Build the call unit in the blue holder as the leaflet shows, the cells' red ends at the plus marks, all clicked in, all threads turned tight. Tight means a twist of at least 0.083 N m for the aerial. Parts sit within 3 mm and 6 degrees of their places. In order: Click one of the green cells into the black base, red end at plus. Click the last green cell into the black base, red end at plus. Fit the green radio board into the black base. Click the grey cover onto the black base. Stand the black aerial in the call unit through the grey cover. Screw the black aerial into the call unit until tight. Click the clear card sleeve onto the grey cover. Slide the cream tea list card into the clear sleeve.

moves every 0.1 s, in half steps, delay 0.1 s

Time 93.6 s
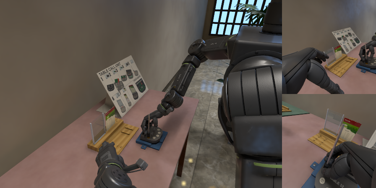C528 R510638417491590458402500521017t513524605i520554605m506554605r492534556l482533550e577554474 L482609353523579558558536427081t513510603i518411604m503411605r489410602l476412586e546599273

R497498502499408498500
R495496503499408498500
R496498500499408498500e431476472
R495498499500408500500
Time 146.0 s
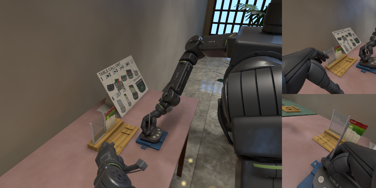C528 R510639417494590457401500515000t528542597i517549604m505550603r491536547l482535542e572549473 L482609353523578558558536427081t513510603i518411604m503411605r489410602l476412586e546599273

Rm500499500
Ri500496498
hold
Rt498497501i500495498
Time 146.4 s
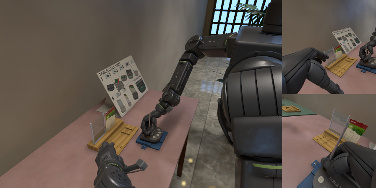C528 R510639417494590457401500515000t528541597i517549603m505550602r491536547l482535542e572549473 L482609353523578558558536427081t513510603i518411604m503411605r489410602l476412586e546599273

Rt497497502
hold
Rt497497502i500494498
Rt494491504i500499500m500503501r500500501l500500501
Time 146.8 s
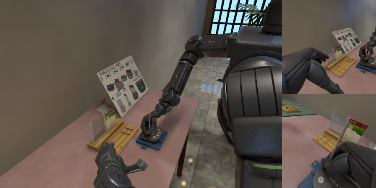C528 R510639417494590457401500515000t528541597i516548603m505549602r491536547l482535542e572549473 L482609352523578558558536427081t513510603i518411604m503411605r489410602l476412586e546599273

Rt489477506i501509501m500511502r500499503l500499503
Rt486470506i502513501m500512502r500498506l501498505
Rt483470503i503514501m501511502r500499504l500499503
Rt492490501i503509501m501510502
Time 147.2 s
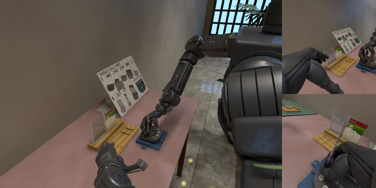C528 R510639417494590457401500514026t517518604i518558604m505557604r492534551l482533546e572549473 L482609353523578558558536427081t513510603i518411604m503411605r489410602l476412586e546599273

Rt498501501i502503501m501509502r500500502l501499502
Rt502507501m500509502l501499503
Rm500509502
Rm500509502r500500502
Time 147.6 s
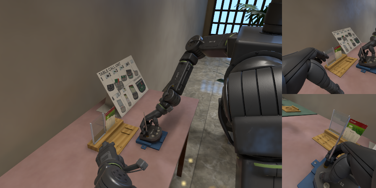C528 R510639417494590457401500514034t512514605i520563605m506560604r492534553l482533549e572549473 L482609353523579558558536427081t513510603i518411604m503411605r489410602l476412586e546599273

Rm500509502l500500501
Rm500509502
hold
Rm500509502r500499501
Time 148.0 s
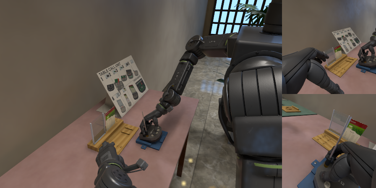C528 R510639417494590457401500514033t513516605i520563605m505562605r492534555l482532550e573549473 L482609353523579558558536427081t513510603i518411604m503411605r489410602l476412586e546599273

Rt500503500i500498500m500503502
Rt500506500i500495500m500497501
Rm500496500
Rt500502499i500495500m500495500
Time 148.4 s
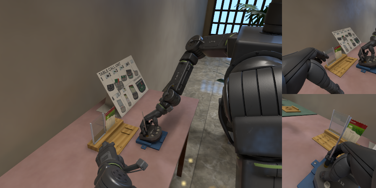C528 R510639417494590457401500515031t512516605i520560605m506560605r492533556l482532550e572549473 L482609353523579558558536427081t513510603i518411604m503411605r489410602l476412586e546599273

Rt501509498i499498499m500498499
Rt502523494i499492498m499492497r500500498l500501499
Rt503533488i498486496m499489495r500500497l501500498
Rt503531486i498485495m499486494
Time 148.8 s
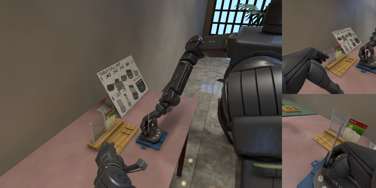C528 R510639417494590457401500514012t514529602i519554604m505554603r492533555l482533549e572549473 L482609353523579558558536427081t513510603i518411604m503411605r489410602l476412586e546599273

Ri498487496m500489496r500500497l501500498
Rt502519491i499488496m500490496l501500498
Rt501511496i499493498m500494498r500500498
Rt501503499i500497499m500498499r500500498l500500498
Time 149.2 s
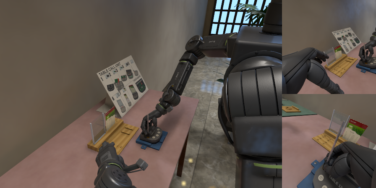C528 R510639417494590457401500514005t513533602i520552604m505551603r492533552l483533547e572549473 L482609353523579558558536427081t513510603i518411604m503411605r489410602l476412586e546599273

Rt500499501i499499500m500500501r500500498l500500498
Rt500498501i500501500m500501501r500500498
Rt500497501m500503501r500501499l500501499
Rt500500501i500499500m500500501
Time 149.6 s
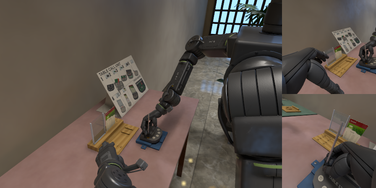C528 R510639417494590457401500514009t513530603i520553605m505552604r492533550l482533545e572549473 L482609353523579558558536427081t513510603i518411604m503411605r489410602l476412586e546599273

Rr500502500l500501501
Rt500506498i500496499m500496499r500501501
Rt501514495i499492498m500493497
Rt502522490i498488496m500489495r499501500l500500499
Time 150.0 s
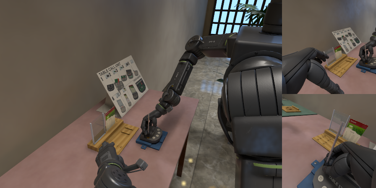C528 R510639417494590457401500514008t513531604i520552605m505551604r492535550l482534545e572549473 L482609353523579558558536427081t513510603i518411604m503411605r489410602l476412586e546599273

Rt503522490i498488496r499501498
R502498499500508500500i498488496m499489495e510510501
R503498498500524500500t503519491i499489496m499490495r500501498l500501499e523528501
R505498497500542500500l500501499
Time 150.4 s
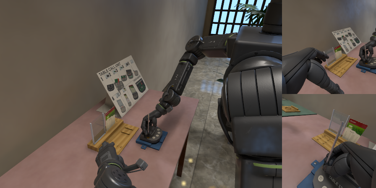C528 R510639417493590457401500516006t513532603i520550605m505550604r491536548l482534544e573549473 L482609353523579558558536427081t513510603i518411604m503411605r489410602l476412586e546599273

R506500499500556500500l500501499
R506500499500554500500e512536493
R506500499500536500500
Rt505518492i497490496m500489495r500500499
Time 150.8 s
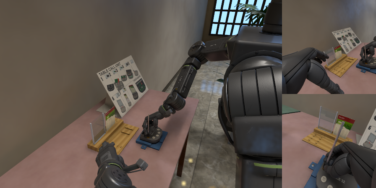C528 R510639417481590461410500543004t511533603i521550605m505551604r491536548l482535543e577556473 L482609353523579558558536427081t513510603i518411604m503411605r489410602l476412586e546599273

hold
Rt506519491i497489495m500488494
Rt507522489i497487495m500486493
R502498499498502501500t508527485i497484493m499484491
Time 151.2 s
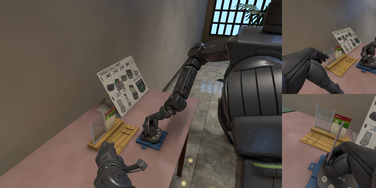C528 R510639417480590462412500547005t511533603i521550605m505551604r492536547l482535543e577557472 L482609353523578558558536427081t513510603i518411604m503411605r489410602l476412586e546599273

R502498499498516501500t507524487i497486494m499485492
R502498496500534500500t506518492i496489495m497488494
R504498495500546500500t505519491i495489495e488532484
R504500495500550500500t506518492
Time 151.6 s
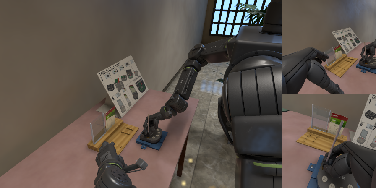C528 R510639417476590464418500557004t511533602i521550605m506551605r492536547l482535543e577559472 L482609353523579558558536427081t513510603i518411604m503411605r489410602l476412586e546599273

R503500498500538500500t509520491i497487495m499486493
R503500501500522500500t511523488i496486494m500485492
Rt511526486i496484493m500484491
Rt512526486
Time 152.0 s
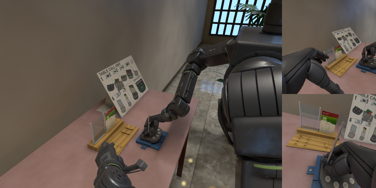C528 R510639416469590470430500572003t509534602i520550605m504550604r492536547l482535543e575564469 L482609352523578558558536427081t513510603i518411604m503411605r489410602l476412586e546599273

hold
hold
Rt507515494i498491496m500491496
R502496499t501501500i500499500m500499500
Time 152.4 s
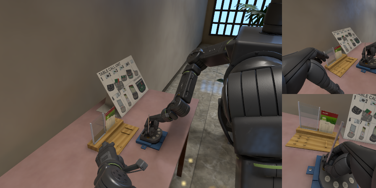C528 R510639417469590470431500572003t509534602i520550605m504550604r492536547l482535543e575564469 L482609353523578558558536427081t513510603i518411604m503411605r489410602l476412586e546599273

Rt500499500i500501500m500501500
R500496500500496500500t500498500i500501500m500502500
R498498501500472500500t500498500i499502500m500503500
R498498501500446500500t501498500i499502500m500503500e510456522
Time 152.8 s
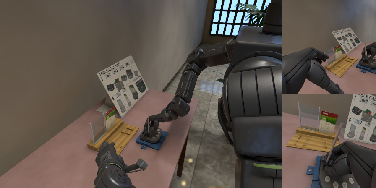C528 R510639417469590469430500571007t509531603i521552605m504551605r492536547l482535543e575564469 L482609353523578558558536427081t513510603i518411604m503411605r489410602l476412586e546599273

R498498504500424500500m500501500
R498498504498416501500
R498498504498412501500e491440517
R498496504498412501500
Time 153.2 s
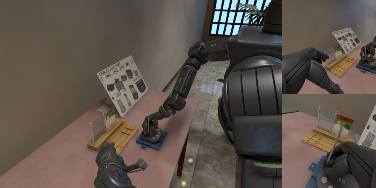C528 R510639417484590459407500537011t509529603i520554605m504553605r492536547l482535543e576556473 L482609353523578558558536427081t513510603i518411604m503411605r489410602l476412586e546599273

R497496502500410500500
R497498502500410500500
R496498500500410500500
R496498500500412500500
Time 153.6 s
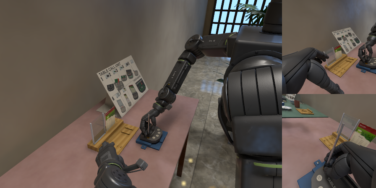C528 R510639417505590456401500487011t509529603i520554605m504553605r492536547l482535543e572548473 L482609353523579558558536427081t513510603i518411604m503411605r489410602l476412586e546599273

R495496499502412499500
R496498498502412499500
R495496496500412500500e442512464
R498498497500412500500
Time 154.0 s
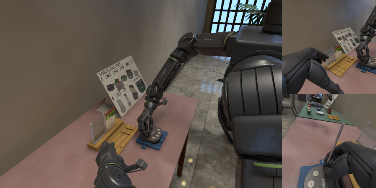C528 R509639417526590465419500441011t510529603i520554605m504553605r492536547l482535543e562545469 L482609353523579558558536427081t513510603i518411604m503411605r489410602l476412586e546599273

R498498497499412498500t500501499e449536455
R498498497502416499500
R500500496501440497500
hold
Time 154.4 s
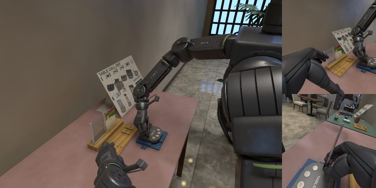C528 R509639417539590481457500410011t510530602i520554605m504553605r492536547l482535543e553550462 L482609353523579558558536427081t513510603i518411604m503411605r489410602l476412586e546599273

hold
R504498500
hold
hold
